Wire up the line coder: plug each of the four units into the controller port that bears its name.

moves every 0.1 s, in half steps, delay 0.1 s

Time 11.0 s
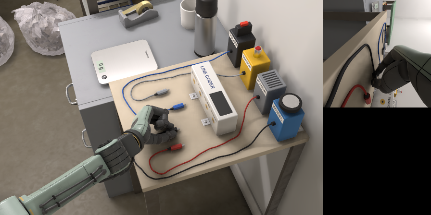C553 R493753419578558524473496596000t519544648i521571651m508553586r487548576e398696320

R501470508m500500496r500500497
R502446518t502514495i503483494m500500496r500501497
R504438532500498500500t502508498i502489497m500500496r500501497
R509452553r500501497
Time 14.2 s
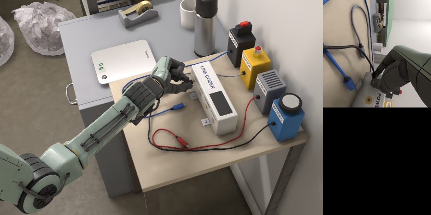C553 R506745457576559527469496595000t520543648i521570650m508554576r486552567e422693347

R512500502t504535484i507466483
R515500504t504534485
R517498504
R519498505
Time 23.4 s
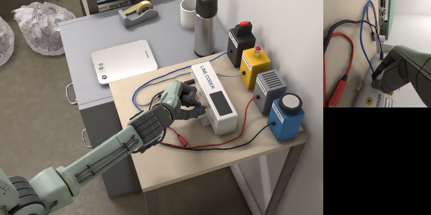C553 R513745433578558522475497597001t515541649i522568651m508553578r487551569e415695335

R508498501r500501499
hold
R504500501r500500499
hold
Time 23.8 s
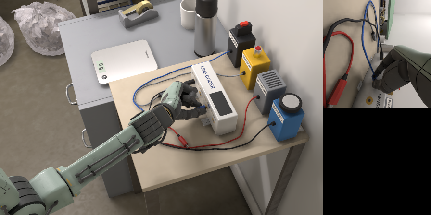C553 R514745433578558522475497597001t514541649i522567651m508554576r487552568e416695336

hold
Rt501508498i501493498
R504500501t501500500i500499500
Rt500499500i500501500
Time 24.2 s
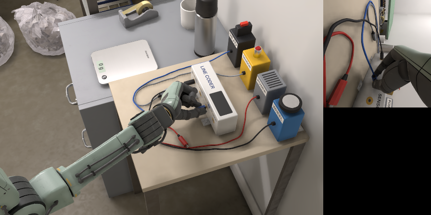C553 R514745433578558522475497597001t513541649i523568651m508554576r487552567e416695336

R502502500
R502502500t500499500i500501500
Ri500501500
Rt500495499i499505499m500500501r500500501
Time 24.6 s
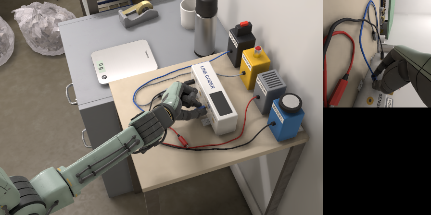C553 R514746433578558522475497597004t513539649i522569651m508554576r487552567e416695336

Rt504497500i499506499m500501504r500498506
Rt505499500i499504499m500498508r500497508
R494500497500498500500t504502500i499501500m500496507r500497508
R482502488500494500500t503503500m499499507r500499506
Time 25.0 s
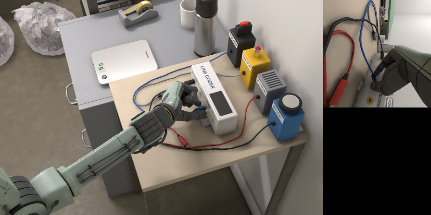C553 R514746433578558523474497597009t517536649i521575650m508553582r487549574e416695336

R473504481500492500500m499500506r500500504
R473506481500494500500m500501504
R482502488500496500500
R491502495m500500501r500500501
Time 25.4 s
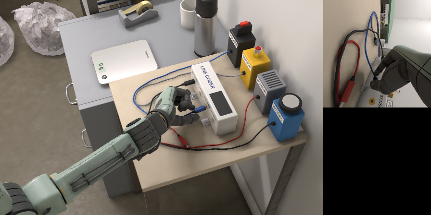C553 R509746429577558526470497595006t519539649i521574650m508552589r487548579e412696332

hold
hold
hold
R502500502t500504500i500497500
R502502502t500506500i500495500
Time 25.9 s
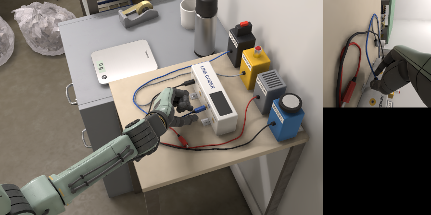C553 R508746429577558527469497595006t519539649i521574650m508552589r487548580e411696332

Rt500506500
Rt500505500i500495500
Rt500505500i500495500
R502500500t500505500i500499500
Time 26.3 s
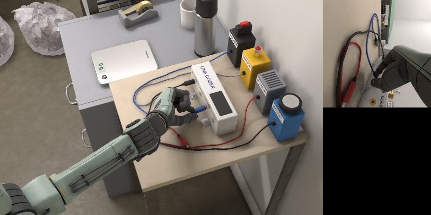C553 R508747429577558527469497595000t519545649i521569650m508552589r487548580e412696332

R502498500t501504498i501496498
R502498502t501510497i502490497m500500497r500500497
R503496504t501512496i502486496m500500496r500500496
R503492506
